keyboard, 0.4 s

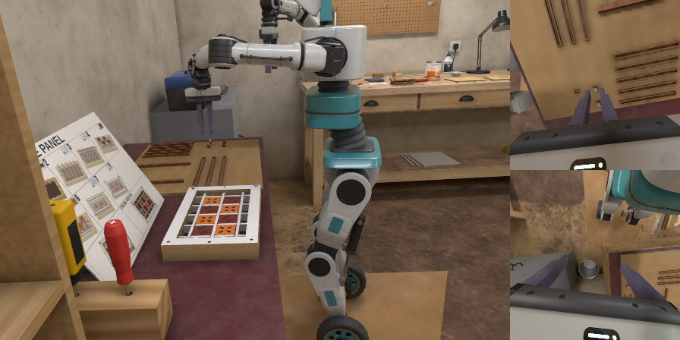R 62 169 1686, 0 100 0, -23 0 -97, 128. L -206 370 1453, 1 100 0, -100 1 3, 22. Base. Camera 450, -2 35 94, 100 5 0

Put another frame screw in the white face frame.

L> f13 w4
